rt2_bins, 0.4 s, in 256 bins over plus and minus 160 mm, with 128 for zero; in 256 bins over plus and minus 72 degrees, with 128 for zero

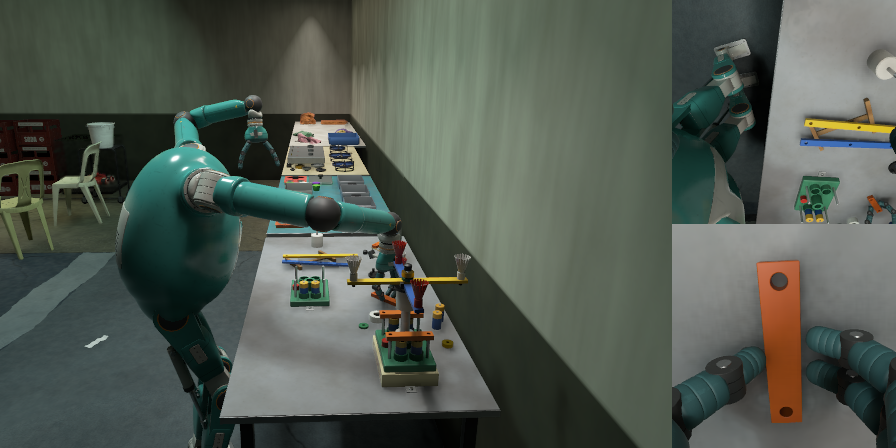R 535 -347 820, -1 0 -100, 93 36 0, 24, tips 0 -20 144, 12 21 145, -12 21 146. L 316 347 1133, 1 -20 -98, 97 -25 6, 126, tips 0 75 145, 12 -74 147, -12 -74 147. Base. Camera -191 -1666 1506, 37 88 -29, 92 -38 1

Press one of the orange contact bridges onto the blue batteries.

0 128 128 125 128 128 128 194 128 117 133 128 135 131 128 135 131 128 128 128 128 128 128 0 128 128 128 128 128 128 128 128 128 128 128 128
